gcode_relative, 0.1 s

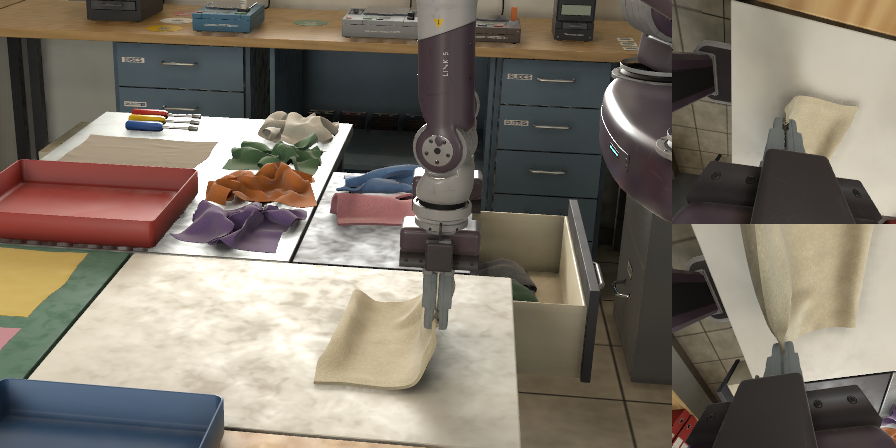R 346 -105 895, -1 0 -100, 100 0 -1, 5. L 351 103 895, 0 0 -100, 100 0 0, 6. Base. Camera 343 1312 1456, 10 -93 -34, -99 -12 2

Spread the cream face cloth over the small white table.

T1 G91 G1 X-4.6 Y0.1 Z-2.2 A0.0 B0.0 C0.0 S4.4
T2 G91 G1 X-3.5 Y-0.1 Z-2.8 A0.0 B0.0 C0.0 S6.3
